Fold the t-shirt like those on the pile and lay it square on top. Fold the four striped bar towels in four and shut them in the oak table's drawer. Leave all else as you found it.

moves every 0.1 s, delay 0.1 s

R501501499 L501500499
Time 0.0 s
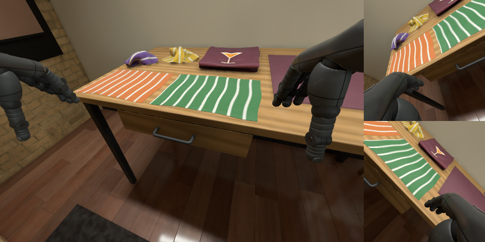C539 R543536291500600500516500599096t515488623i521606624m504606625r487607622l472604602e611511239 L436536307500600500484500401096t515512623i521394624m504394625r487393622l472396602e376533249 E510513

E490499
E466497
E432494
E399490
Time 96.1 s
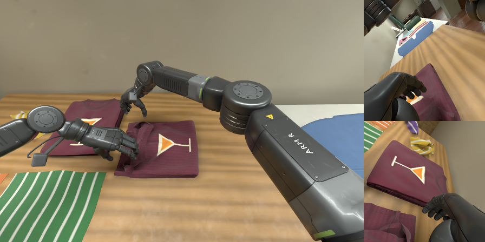C549 R455611360502600499404502529070t515504625i521589626m504589626r488590622l472591608e539555309 L454611308519598500402519500070t515496624i521411626m504411626r487410622l473412610e372565253 E500546

hold
R506498500501499501500t500504500i500496500m500495500r500495500l500495501 L505498502500496501500t500494500i500503500m500505500r500505500l499502500
R511498500501498501500t500510500i500490500 L510497505500492502500i500509500m500510500r500510500l499502500
R518498501501497502500m500495500r500495500l500495500 L516496508500488502500t500494500m500505500r500505500l499501499
R521497502500496502500t500503500i500496500m500495500r500495500l500496500 L520496511500484503500t500495500i500503500m500505500r500505500l499498499
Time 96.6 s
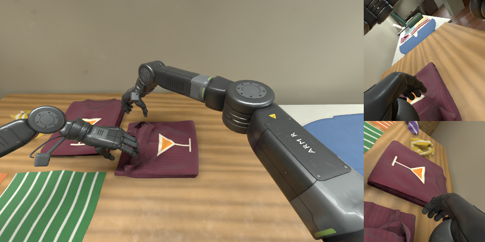C549 R457611360501600500404501528059t515510625i521583626m504585626r488585622l472587610e544555310 L456611310517599501402517493059t515491624i521417626m504417626r488417622l473417611e373566254 E500546

R522497503500496502500t500503500i500498500m500495500r500495500l500496500 L521496511500482503500t500499500m500501500r500503500l499498498
R521497502500496502500t500504500i500497500m500498500 L521496511499482503500t500493500i500502500m500503500r500503500l499500498
R521498501501496502500t500501500i500499500m500498500 L520496510499483503500t500499500i500502500l500496498e506501516
R521498502501496502500t500503500i500498500m500498500 L520496510499483503500t500495500m500502500l500500499e508503518
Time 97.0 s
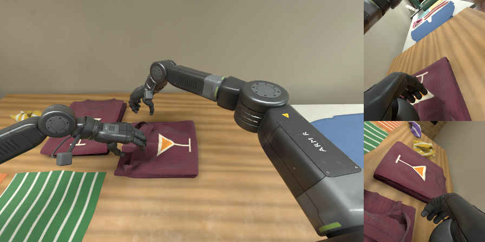C549 R465610362498600500403498523050t515515625i521578626m504581626r488580622l472582609e553557311 L463610314512599503406513470052t515486624i521419626m504420626r488420622l472418610e375568260 E500546

R521498502500497502500t500499500i500501500m500499500 L520497509499482503500t500501500l500501500
R521498502500497502500 L520498508499482502500
R520498501500496502500 L519497508499482502500t500501500
R519499501500496502500 L518497507499482502500
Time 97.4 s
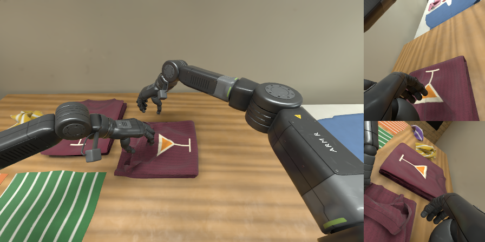C549 R473610363496600501402496518050t515514625i521579626m504580626r488580622l472582609e560559312 L471609318508600504415509447050t515486624i521420626m504421626r488420622l472417609e379571268 E500546

R519499501500496502500 L518498506499482502500
R518498501500497502500e515501499 L519498505499482501500
R518498501500497502500e514500499 L518498505500482501500
R518499500501497502500 L517499504500482501500
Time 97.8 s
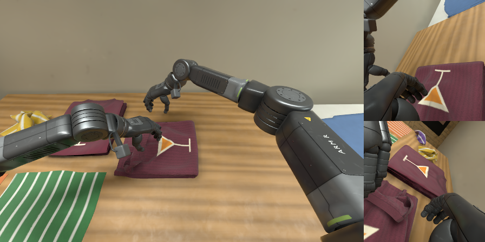C549 R480610364493600501401493513050t515514625i521579626m504580626r488580622l472582609e566559311 L477609321504600504431506428050t515486624i521420626m504421626r488420622l472418609e386575277 E500546

R517499500501496502500 L517499503499482501500
R517499499500497501500 L517499501499482501500
R516499499500497501500 L517498501500482500500
R516499499500497501500 L516498500501482500500
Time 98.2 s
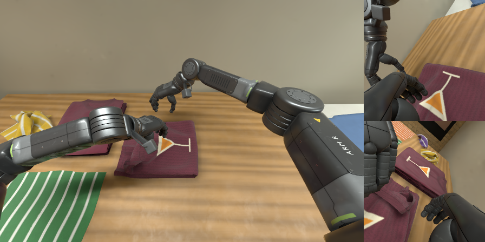C549 R486610364491600501401491508050t515514625i521579626m504580626r488580622l472582609e571561310 L484609323502600504451504413050t515486624i521420626m504421626r488420622l472418609e396580285 E500546

R515499499500497502500 L516499498500482500500e528508520
R515499499500497502500 L516500497500483500500
R515500499500497501500 L515500498500482500500
R515501499500497501500 L515501497500482501500
